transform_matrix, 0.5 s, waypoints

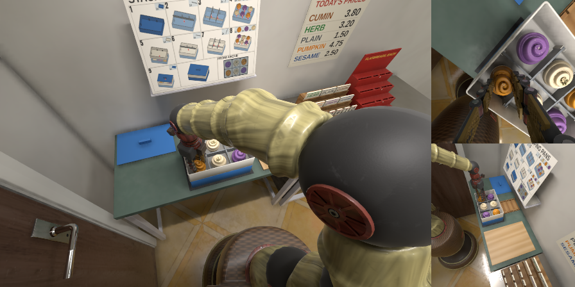R 407 253 123, 6 -4 -100, 86 -50 7, 36. Base. Camera 47 192 770, 57 -2 -82, -3 -100 0
matrix: 0.505 0.861 0.058 0.407 0.863 -0.503 -0.039 0.253 -0.004 0.070 -0.998 0.123; gripper: 0.036
base: 0.000 0.000 0.000

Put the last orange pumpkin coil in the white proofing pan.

matrix: 0.505 0.861 0.064 0.405 0.863 -0.504 -0.040 0.253 -0.002 0.075 -0.997 0.117; gripper: 0.068
